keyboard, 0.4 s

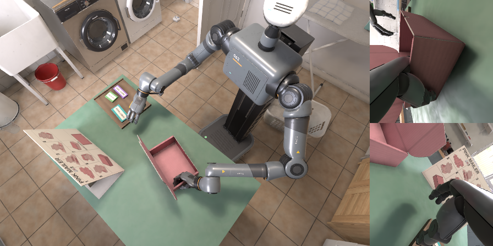R -275 1012 525, -28 96 -5, -36 -16 -92, 78, tips 17 -1 123, 28 94 125, 6 94 124, -17 94 121. L -28 1097 146, -50 77 -39, 56 -6 -82, 4, tips 13 -41 122, 25 -62 124, 6 -61 124, -14 -61 121. Base. Camera 1124, -1 91 42, 100 1 0

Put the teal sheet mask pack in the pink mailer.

R> a63 f10 w31 k1 e13 l9 L> x4
